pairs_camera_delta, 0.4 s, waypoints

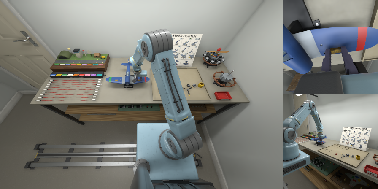R -36 -133 829, 0 53 85, 100 0 0, 24. Base. Camera 722, 0 -53 -85

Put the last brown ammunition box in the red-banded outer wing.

position x=-2 y=+1 z=+1 grip=+15 | base forward=+0 left=+0 turn_left=+0.0
